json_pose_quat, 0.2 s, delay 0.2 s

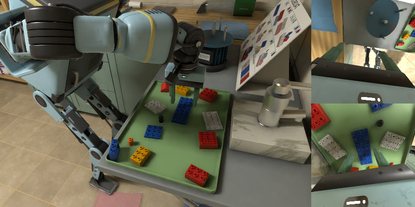R 564 -137 49, -1 0 -100, -99 -11 1, 60. L 483 294 301, 0 0 -100, 0 -100 0, 110. Camera 717 -649 475, -34 69 -63, 91 40 -5
{"right": {"position": [0.564, -0.137, 0.049], "rotation": [0.004, 0.746, -0.666, -0.005], "gripper": 0.060}, "left": {"position": [0.483, 0.294, 0.301], "rotation": [0.000, -1.000, 0.000, 0.000], "gripper": 0.110}}

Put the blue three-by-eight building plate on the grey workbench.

{"right": {"position": [0.565, -0.136, 0.044], "rotation": [-0.001, 0.738, -0.674, -0.003]}}
